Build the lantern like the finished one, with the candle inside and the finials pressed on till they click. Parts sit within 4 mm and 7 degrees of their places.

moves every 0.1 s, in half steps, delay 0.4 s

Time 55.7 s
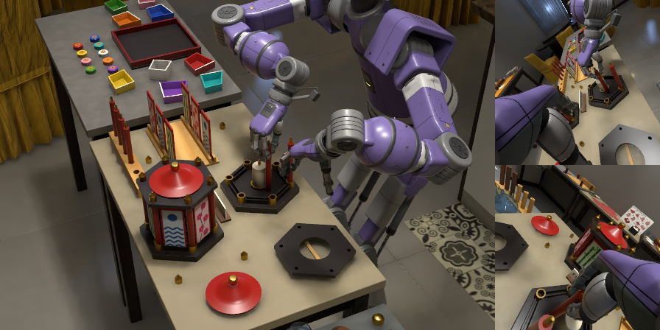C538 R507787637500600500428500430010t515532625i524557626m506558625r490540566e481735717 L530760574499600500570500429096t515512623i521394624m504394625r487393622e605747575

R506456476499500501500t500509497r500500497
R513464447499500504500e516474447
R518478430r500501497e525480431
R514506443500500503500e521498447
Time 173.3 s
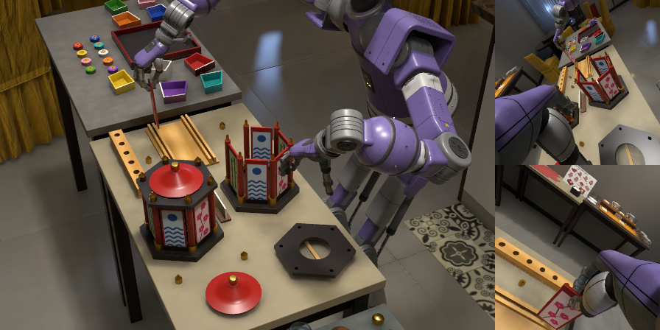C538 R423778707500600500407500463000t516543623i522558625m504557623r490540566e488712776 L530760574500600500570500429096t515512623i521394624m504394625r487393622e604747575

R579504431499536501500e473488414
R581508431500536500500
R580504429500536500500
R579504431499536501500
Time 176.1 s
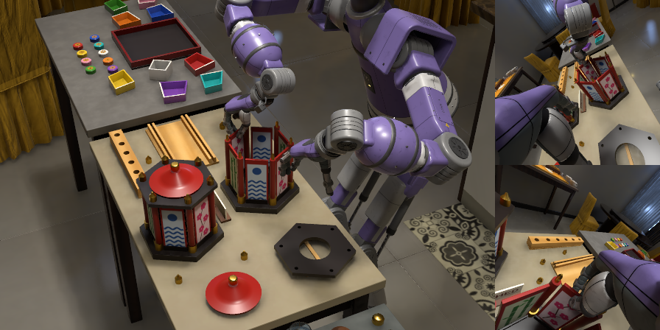C538 R486785653495600501414496551000t516543623i522559625m504557623r490540566e485713705 L530760574500600500570500429096t515512623i521394624m504394625r487393622e604747575

Rt496490502
Rt497489502i500503500m501504500
Rt498494501i500504500m500503500
Rt499501499i500502500m500500501
Rt500504499i499500501m499498501
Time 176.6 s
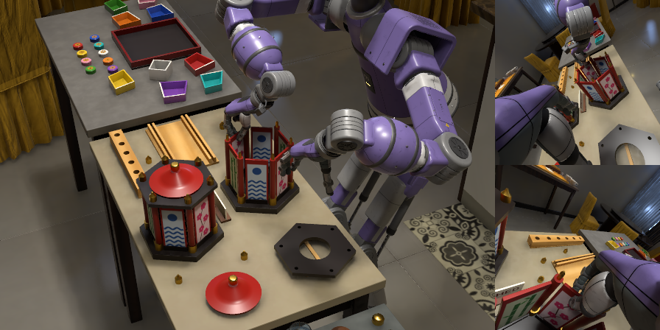C538 R486786653495600501414496551004t515540624i522560625m504559623r490540566e485714705 L530760574500600500570500429096t515512623i521394624m504394625r487393622e604747575

Rm500497500
Rm500498501
Rt500501500
hold
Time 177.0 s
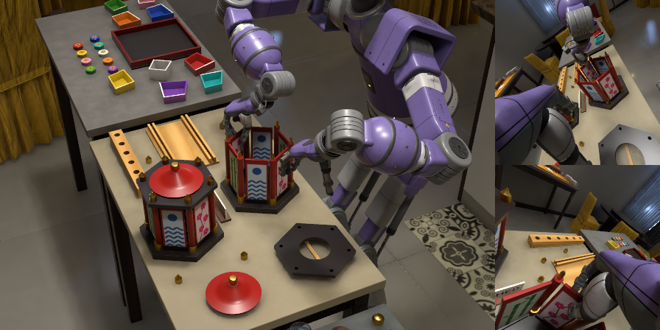C538 R486786653495600501414496551014t513534625i522563625m505561624r490540566e485714705 L530760574500600500570500429096t515512623i521394624m504394625r487393622e604747575

Rm500500501
hold
hold
hold
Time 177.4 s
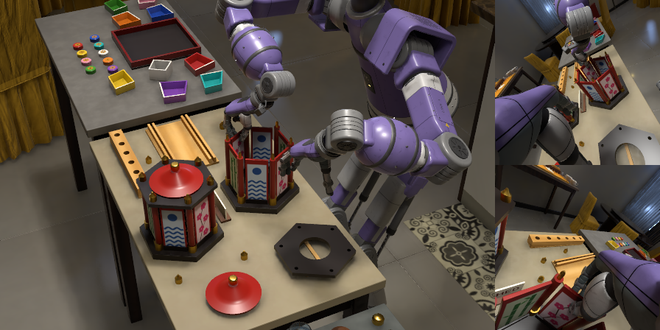C538 R486786653495600501414496551009t513536624i521562626m504559625r490540566e485714705 L530760574500600500570500429096t515512623i521394624m504394625r487393622e604747575

Li501500500r500507501
Li502500500m501500500r500533498
Lm502500500r502561474
Li502500500r502554453
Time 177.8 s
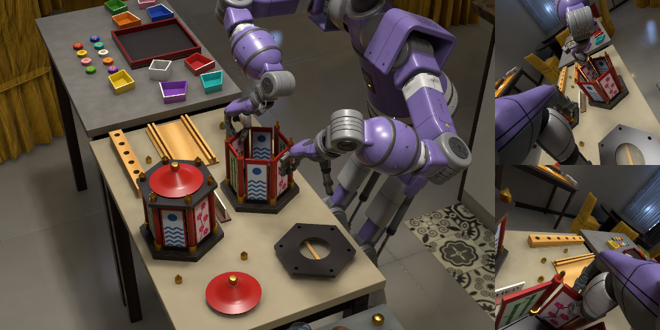C538 R486786653495600501414496551009t513537624i521562626m504559626r490540566e485714705 L530760574500600500570500429096t515512623i521394624m504394625r487393622e604747575

Lr504528451
Lr501507474
hold
Lr500500495
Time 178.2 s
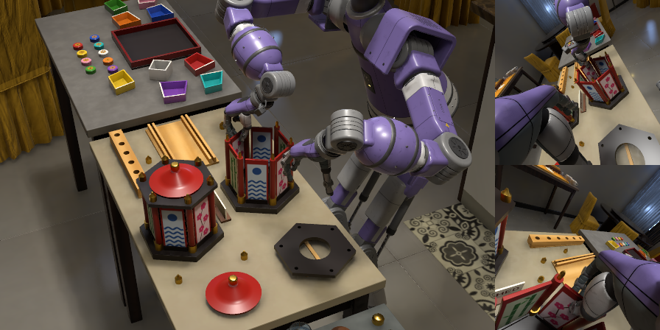C538 R486786653495600501414496551009t513537624i521562626m504559626r490540566e485714705 L530760574500600500570500429096t515512623i523394624m505394625r486445608e604747575

R500492500 L500504500500498500500t500495501i500508501m500505500
R500478500 L499514499500490500500t500490501i500514501m500511500
R500464500 L496526499500482500500t500489501i500514500m500512500
R500454500 L493540499500472500500t500487500i500510500m500512500
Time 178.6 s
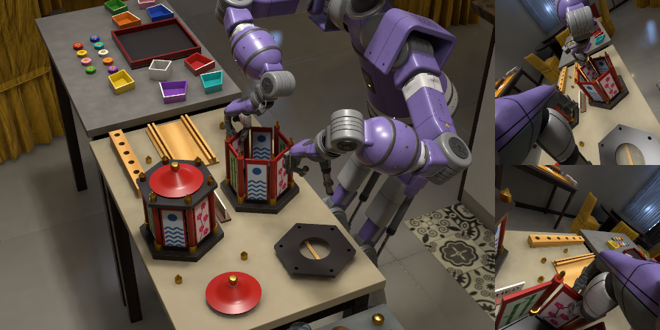C538 R486786653495600501414496551009t513537624i521562626m504559626r490540566e485714705 L530760574500600500570500429096t515512623i524395624m506394625r490461570e604747575

R497450506500496500500e501464514 L491546498500466500500t500493500m500505500
R495450514500484500500 L490550499500462500500t500495500m500505500
R493458523500472500500 L490552499500462500500t500496500i500502500m500501500
R490474532501466499500 L490550499500462500500t500488500i499506500m500506500r500500498
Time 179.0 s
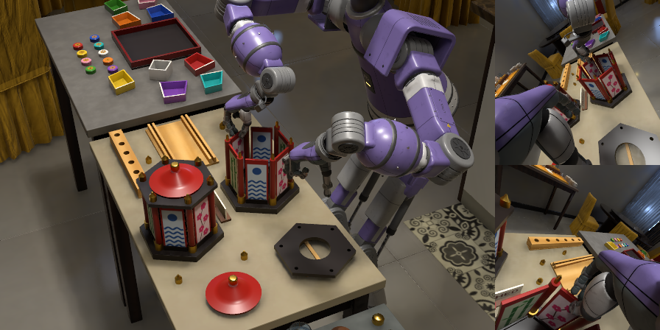C538 R486782653495600501414496551009t513537624i521562626m504559626r490540566e485712705 L529763574500600500575500434082t515503624i524408625m506404625r490460566e606748576

R488488535501464499500e496462555 L490550499500464500500t500499500i499500500m500501500r501500500
R488494535501462499500e498456562 L490550499499464501500t500502500i500498500m501502500r500500501
R489492536501460499500e498470565 L493550499500464500500r500500501
R489492536501462499500 L493550499500464500500
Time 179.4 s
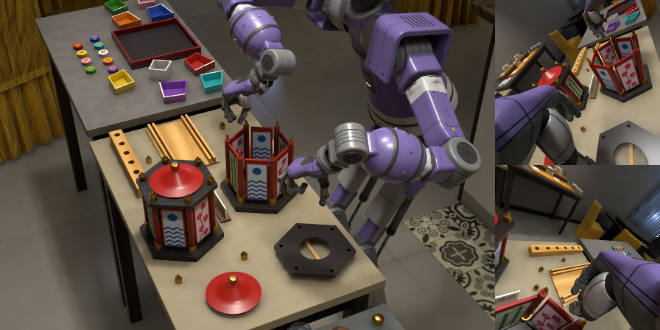C538 R485771657495600500408495538009t513537624i521562626m504559626r490540566e483703715 L527775574500600500591500459066t515494624i524414625m506411625r490460566e613755580

R488494537503462500500 L490552499499462499500
R488494535503462500500e493512580 L490552499499462499500
R488492535501462499500e497512587 L490550499499464501500
R489492536501462499500e503508589 L490552499499464501500
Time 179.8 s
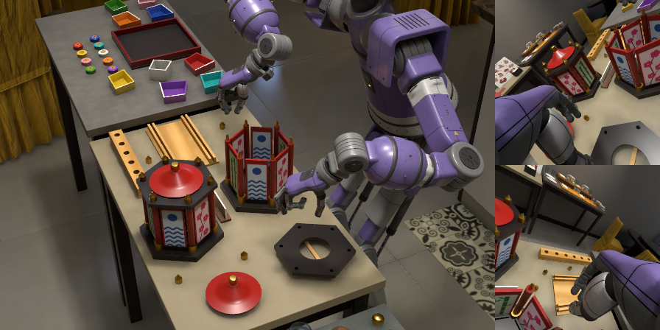C538 R483770663496600500401496514009t513537624i521562626m504559626r490540566e482697725 L525784573500600500598500481064t515493624i523414626m507413625r490460566e616760583

R488490535500462500500e511502586 L490548499500464500500
R488494535501462499500 L492552500500464500500
R488494535501460499500 L493546499500466500500
R489492533501462499500 L493534499499474499500
